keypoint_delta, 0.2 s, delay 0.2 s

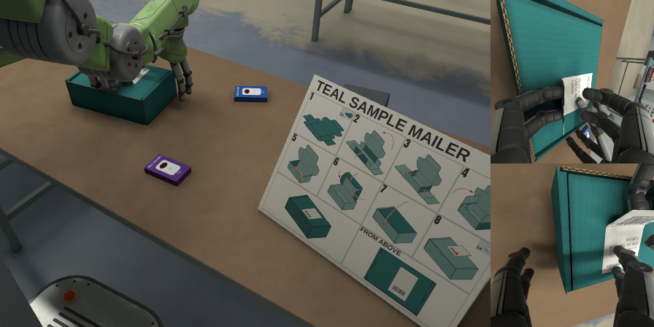R -223 644 1047, -28 95 12, -88 -31 37, 126, tips 19 -73 147, 18 71 147, -18 74 147, -18 -73 146. L -329 611 1036, 25 77 59, 30 -64 71, 25, tips 18 21 130, 18 -20 130, -18 -21 131, -18 20 131. Base. Camera 1494, 0 67 74, 100 0 0

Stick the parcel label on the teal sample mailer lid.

R499503500492494503513506494i500495502m500496501r500500500 L490498485502497503499502497t500500500i500500499m500500500r500500500 B500500500
